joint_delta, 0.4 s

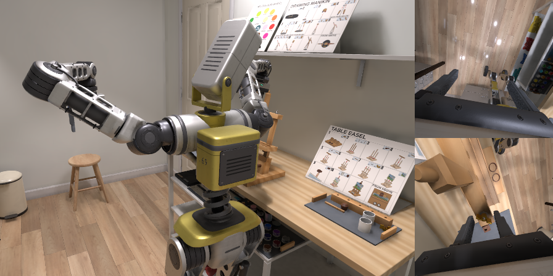R joints 131 16 113 54 -135 -101 -52, 418 -523 350, 0 21 -98, 14 97 21, 44. L joints -20 126 35 105 125 -90 32, 382 314 329, 0 0 -100, 0 -100 0, 110. Torso joints 465. Base. Camera -727 494 612, 81 -51 -29, -53 -85 3

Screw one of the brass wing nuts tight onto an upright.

R525513549497447517206461 B500500500
